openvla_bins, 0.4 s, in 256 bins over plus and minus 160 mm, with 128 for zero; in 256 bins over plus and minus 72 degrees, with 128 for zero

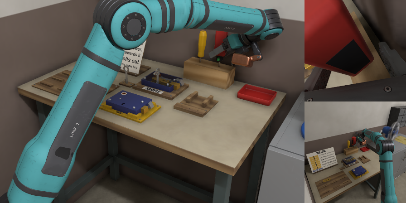R 257 -182 1319, -57 33 75, 75 -15 64, 76. Camera 582, 0 -88 -47

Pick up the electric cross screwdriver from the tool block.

130 105 113 129 117 93 167
